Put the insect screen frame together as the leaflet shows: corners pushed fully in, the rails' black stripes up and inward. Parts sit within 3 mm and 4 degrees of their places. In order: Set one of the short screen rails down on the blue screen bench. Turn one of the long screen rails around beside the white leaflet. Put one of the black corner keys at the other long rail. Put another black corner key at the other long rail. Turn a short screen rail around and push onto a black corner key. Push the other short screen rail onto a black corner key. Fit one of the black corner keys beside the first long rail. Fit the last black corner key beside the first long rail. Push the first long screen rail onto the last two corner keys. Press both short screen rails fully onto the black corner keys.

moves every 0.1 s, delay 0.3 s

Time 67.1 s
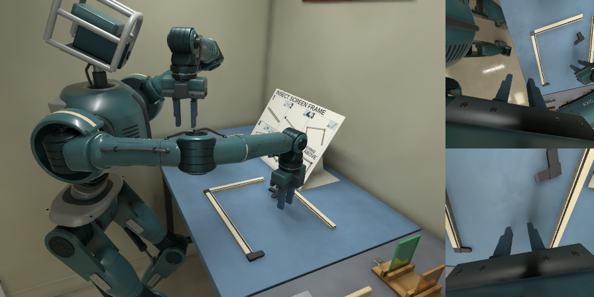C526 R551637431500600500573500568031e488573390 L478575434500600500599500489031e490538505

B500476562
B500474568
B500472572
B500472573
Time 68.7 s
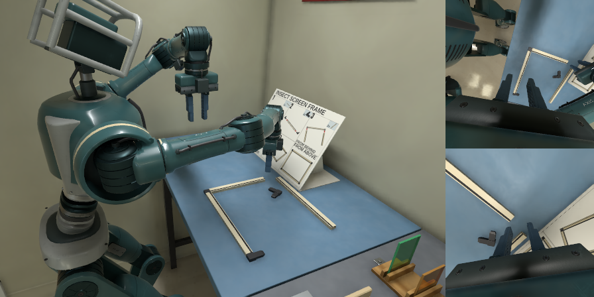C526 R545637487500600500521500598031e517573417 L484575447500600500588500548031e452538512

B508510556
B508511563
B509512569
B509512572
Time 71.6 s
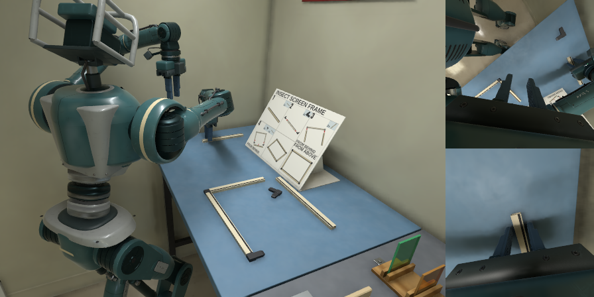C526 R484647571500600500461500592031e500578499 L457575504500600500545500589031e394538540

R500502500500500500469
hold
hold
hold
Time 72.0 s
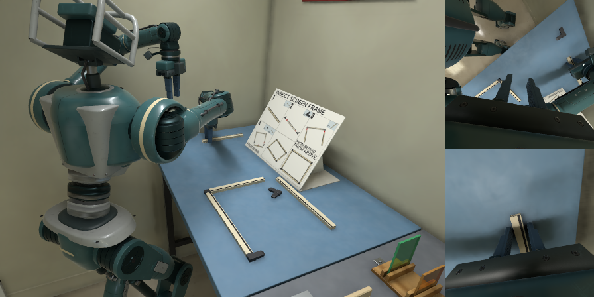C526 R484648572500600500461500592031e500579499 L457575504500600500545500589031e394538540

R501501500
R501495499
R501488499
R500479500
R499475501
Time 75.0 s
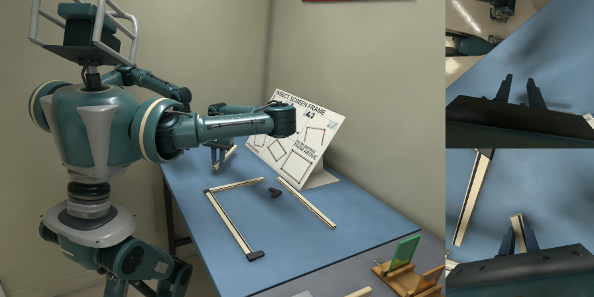C526 R498639494500600501408499538019e542570435 L464631502500600500543500590031e404562544

hold
hold
hold
hold
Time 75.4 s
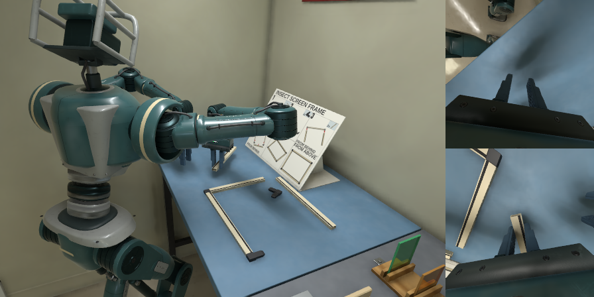C526 R498639492500600500407500537019e542571432 L465640502500600500543500590031e406568544

B500500499
B499497494
B499493483
B498489470
B496484459
B495480449
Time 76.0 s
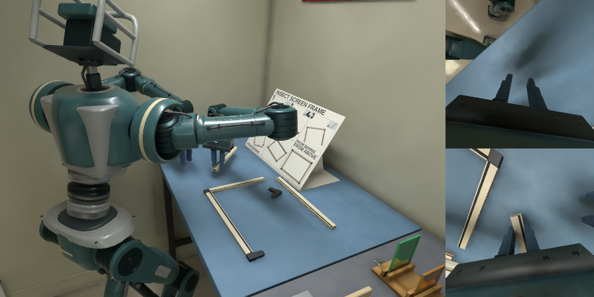C526 R499639490500600500408500538019e542571431 L466640501500600500544500590031e407568544

R500500499 L500500499 B495477441
B494475434
B493473429
B493472426
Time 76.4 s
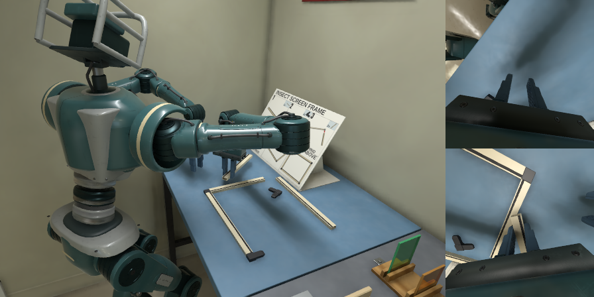C526 R510639472500600500414500551019e545571411 L479640487500600500556500583031e425568539

B493471425
B493472426
B493473430
B493475436
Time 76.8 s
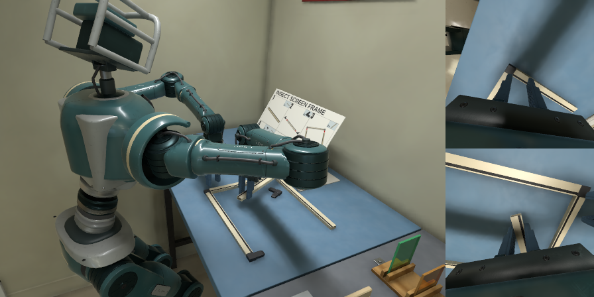C526 R523639440500600500427500569019e543571374 L496640461500600500573500568031e453568525

B494478442
B496482451
B497485461
R500500501 B498489472
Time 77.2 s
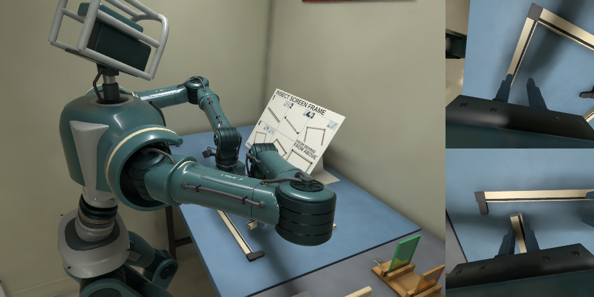C526 R528639407500600500443500582019e533571337 L507640434500600500586500551031e479568504

B499494484
hold
hold
hold
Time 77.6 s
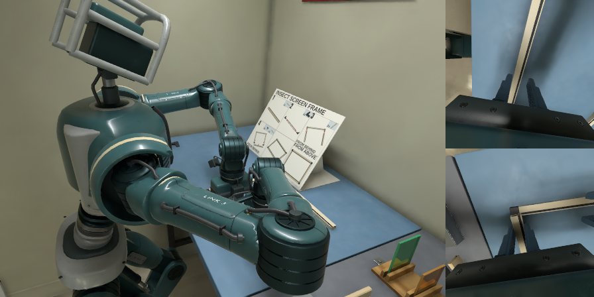C526 R528639390500600500453500588019e524571318 L510640419500600500591499541031e491568490

hold
R506500501500501500500 L496500508
R512500504500503500500 L492500517
R518502506500504500500 L492500519500501500500
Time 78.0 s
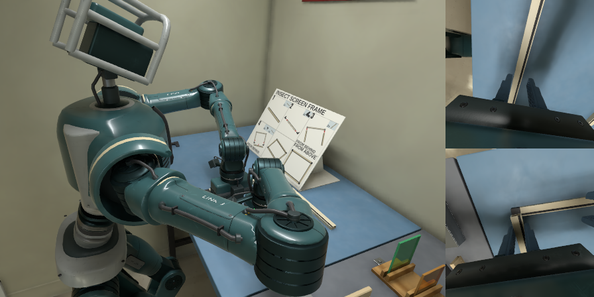C526 R528639391500600500453500588019e524571317 L510640419500600500591500541031e492568489

R522503507500505499500 L493500515
R519503506500504499500 L495500509
R513502504
R506501501501501500500
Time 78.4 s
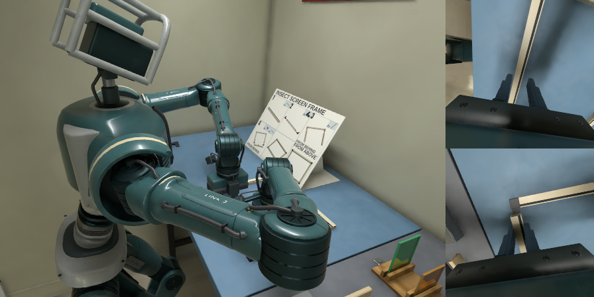C526 R534640392500600500457500590019e525571319 L506640425500600500591500540031e490567495

hold
R500500500
hold
hold
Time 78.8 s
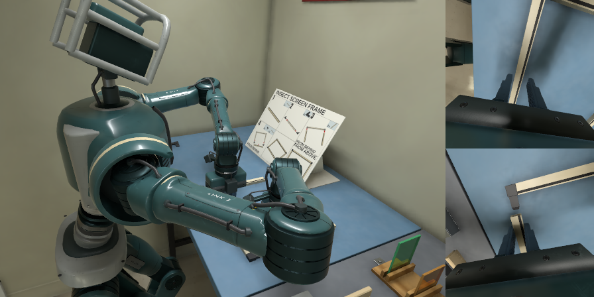C526 R539641394500600500460500592019e527571321 L505640427500600500591500540031e489567497

hold
R501506501 L500509499
R502512501 L500518499
R501514501 L500518499
R500513500 L499513499
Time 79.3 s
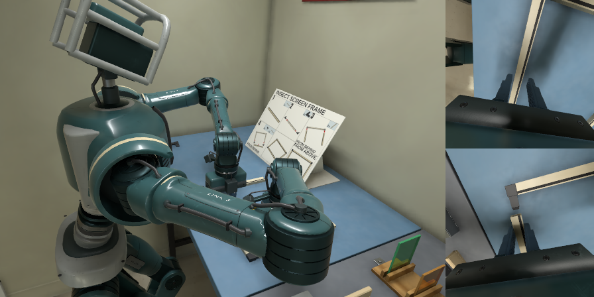C526 R539641394500600501460499592019e527571321 L506641427500600500591500540031e489567497

R500510500 L500510500
R500507500 L500508500
hold
R499502499
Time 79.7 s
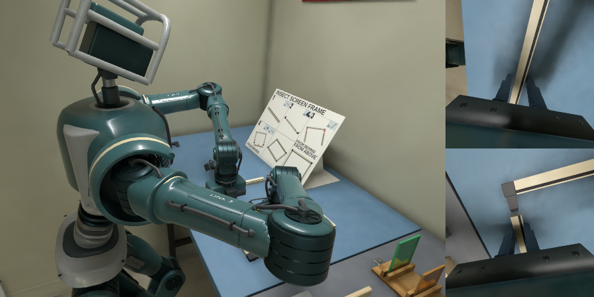C526 R539647394500600500460499592019e528573322 L505648426500600500591500540031e490571496

hold
L500501500500500500469
hold
hold
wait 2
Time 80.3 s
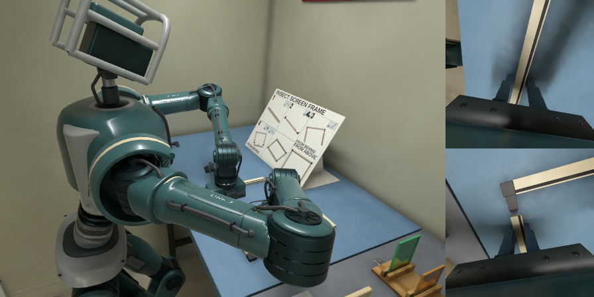C526 R540648395501600501460500592019e528574322 L505649426501600500591499540030e490572496

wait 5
R499501499 L500500499
R499500499
R496500498
R493500497
R492500497
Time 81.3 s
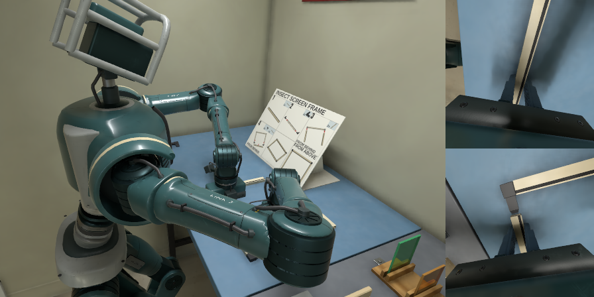C526 R539648394501600501460500592019e528574322 L505649426500600500591499540019e490572496

R491500496
R490500496e497497496
R490500496 Le500497499
R492500497
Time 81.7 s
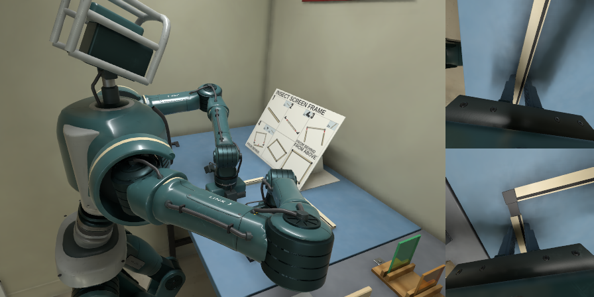C526 R537648393501600501460500592019e527574321 L505649426500600500591500540019e490572496

R494500498499500501500
R496500499
R497500499
hold
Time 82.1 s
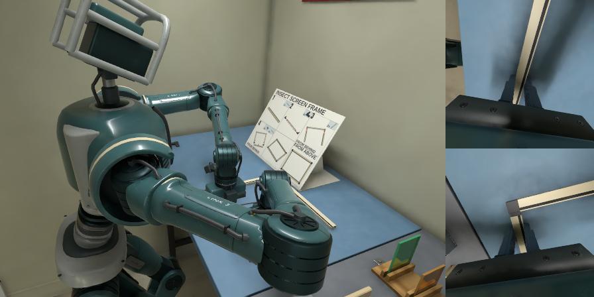C526 R533648391501600501460500592019e526573319 L505649426500600500592500540019e490571495

hold
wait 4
R500500500500500501512 L500500500500500501512
hold
hold
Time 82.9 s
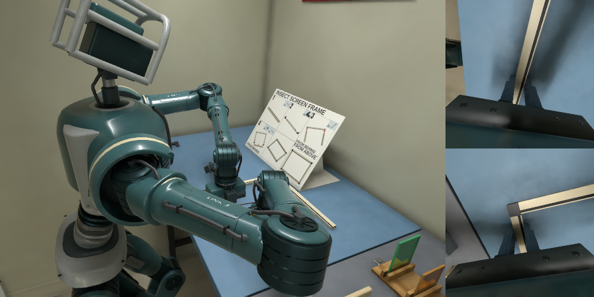C526 R532648391501600500460500592019e526573319 L505649426500600500592500540019e490571495

hold
R500498500 L500498500
R500490500 L500490500
R501483502500499500496 L500481502500499500496
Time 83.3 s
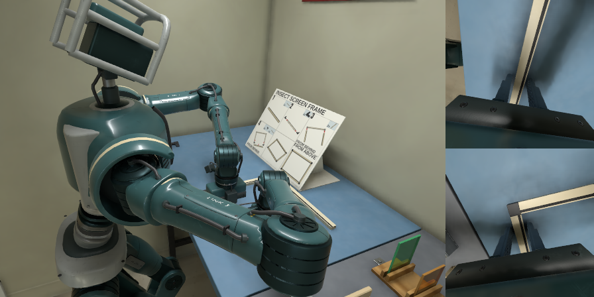C526 R532648391500600500460500592031e526573318 L505649426500600500592500540031e490572495

R504486514500497500500 L500474507500498499500
R508492528500494500500 L499470515500496500500
R512494540500492500500 L499466525500493500500
R514494546500491500500 L497467533500491500500e481479530
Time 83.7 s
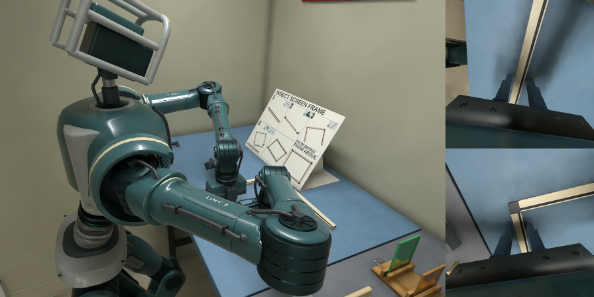C526 R532644391500600500459500591027e525572318 L506645426500600500591500541028e490569496

R513494548500491500500 L495479542500488500500e476484536
R513495547500491499500 L493493549500486501500e471493542
R514496548500491499500 L492499552501485501500
R514497548501490500500 L491501551501484500500
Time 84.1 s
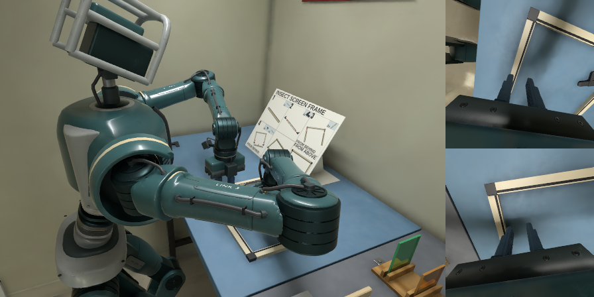C526 R537640408499600500449500586027e534569334 L504630436500600500587500550027e484561507

R514497548501490500500e506499546 L490501551501484500500
R514497548500491499500 L488500551501485500500
R514498548500491499500 L486500550500485500500
R513499545501491500500 L485500550500484501500e452503528
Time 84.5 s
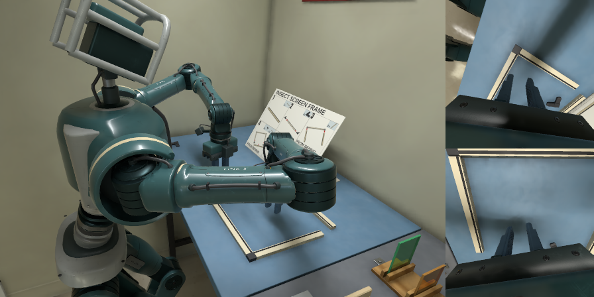C526 R542638429500600500437500578027e540569356 L500628458500600500573500568027e469560525

R511499534501493499500 L484500549501484501500
R507500522501495499500 L482500549501485500500
R504500511 L480500548501485500500
L479500548501484500500
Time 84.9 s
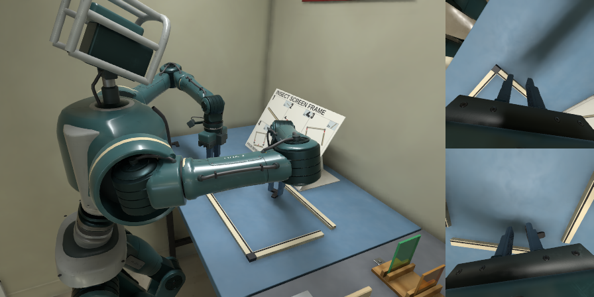C526 R547637451499600500427500568027e539570377 L493628481500600499554501584027e448562539

L478500547501484501500
L476499546501484501500
L475499546501484500500
L474500545501485500500
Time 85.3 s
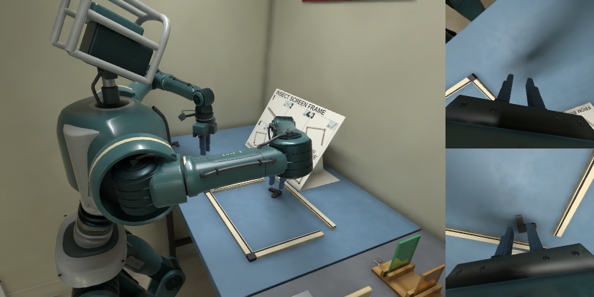C526 R549637457500600500424500565027e538571383 L483628502501600499533500595027e424567546

L472500545501485500500
R500500500 L471500544501485501500
L469499543501485501500
L469499542500485500500e466516485
